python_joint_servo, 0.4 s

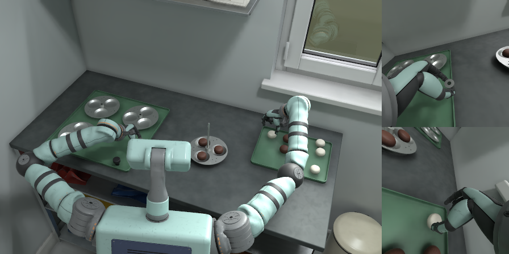R joints 93 62 -28 47 122 -105 -11, 721 -370 59, 0 1 -100, 68 73 0, 36, tips 12 5 104, 13 72 105, 5 37 62. L joints 87 83 -40 128 96 -81 111, 561 158 82, 6 -47 -88, -99 -13 0, 9, tips 13 -23 105, 13 -51 105, 5 -37 55. Torso joints 66. Base. Camera -476 -177 1155, 73 9 -68, 12 -99 0
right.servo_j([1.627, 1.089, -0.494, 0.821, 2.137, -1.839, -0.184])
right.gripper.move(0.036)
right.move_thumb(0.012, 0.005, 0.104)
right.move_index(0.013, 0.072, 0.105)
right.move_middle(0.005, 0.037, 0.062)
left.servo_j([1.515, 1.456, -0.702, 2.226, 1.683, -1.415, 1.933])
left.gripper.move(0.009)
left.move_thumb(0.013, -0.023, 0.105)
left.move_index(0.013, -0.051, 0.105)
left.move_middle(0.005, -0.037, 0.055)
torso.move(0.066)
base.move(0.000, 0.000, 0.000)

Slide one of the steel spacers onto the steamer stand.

right.servo_j([1.634, 1.094, -0.494, 0.792, 2.102, -1.814, -0.194])
right.gripper.move(0.037)
right.move_thumb(0.012, 0.006, 0.104)
right.move_index(0.013, 0.073, 0.105)
right.move_middle(0.005, 0.037, 0.061)
left.servo_j([1.822, 1.162, -0.845, 2.103, 1.733, -1.677, 2.182])
left.gripper.move(0.000)
left.move_thumb(0.013, -0.034, 0.102)
left.move_index(0.015, -0.039, 0.102)
left.move_middle(0.005, -0.037, 0.053)
